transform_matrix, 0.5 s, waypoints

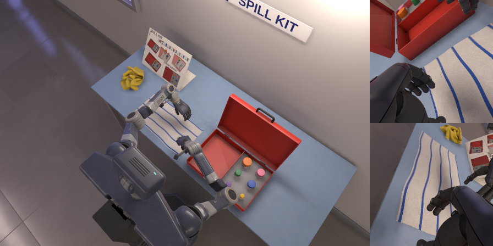R 408 139 919, 1 0 -100, 27 96 0, 52, tips 15 13 124, 23 80 125, 7 80 126, -10 40 66, -21 39 59. L 578 307 896, -1 -1 -100, -4 100 -1, 52, tips 15 -13 124, 21 -80 125, 4 -81 125, -12 -81 122, -27 -83 109. Base. Camera 29 -307 2393, 31 33 -89, 67 -74 -4
right matrix: -0.963 0.268 0.007 0.408 0.268 0.963 0.000 0.139 -0.006 0.002 -1.000 0.919; gripper: 0.052; thumb: 0.015 0.013 0.124; index: 0.023 0.080 0.125; middle: 0.007 0.080 0.126; ring: -0.010 0.040 0.066; little: -0.021 0.039 0.059
left matrix: -0.999 -0.045 -0.008 0.578 -0.044 0.999 -0.005 0.307 0.008 -0.005 -1.000 0.896; gripper: 0.052; thumb: 0.015 -0.013 0.124; index: 0.021 -0.080 0.125; middle: 0.004 -0.081 0.125; ring: -0.012 -0.081 0.122; little: -0.027 -0.083 0.109
base: 0.000 0.000 0.000

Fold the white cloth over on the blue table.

right matrix: -1.000 0.028 -0.002 0.401 0.028 1.000 0.003 0.312 0.002 0.003 -1.000 0.894; index: 0.024 0.080 0.125; middle: 0.007 0.080 0.125; little: -0.022 0.039 0.060
left matrix: -0.999 -0.043 0.003 0.578 -0.043 0.999 -0.002 0.308 -0.003 -0.002 -1.000 0.895; index: 0.022 -0.080 0.125; middle: 0.004 -0.080 0.125; ring: -0.012 -0.082 0.122; little: -0.028 -0.084 0.109
